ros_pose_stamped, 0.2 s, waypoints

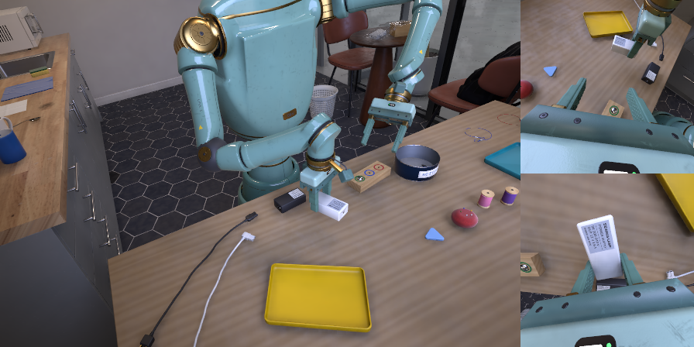R 459 -170 88, 0 1 -100, 18 -98 -1, 45. L 477 40 175, 20 -72 -67, -96 -27 0, 73. Camera 913 -635 668, -68 43 -59, 60 79 -11
right_pose: {position: {x: 0.4595, y: -0.1704, z: 0.0876}, orientation: {x: -0.996, y: -0.089, z: 0.002, w: 0.003}}
right_gripper: {position: 0.0449}
left_pose: {position: {x: 0.4770, y: 0.0399, z: 0.1755}, orientation: {x: 0.727, y: -0.551, z: 0.326, w: 0.248}}
left_gripper: {position: 0.0730}

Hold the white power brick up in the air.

right_pose: {position: {x: 0.4604, y: -0.2096, z: 0.0901}, orientation: {x: -0.931, y: -0.364, z: 0.001, w: 0.005}}
right_gripper: {position: 0.0347}
left_pose: {position: {x: 0.4648, y: -0.0355, z: 0.1610}, orientation: {x: 0.731, y: -0.551, z: 0.321, w: 0.243}}
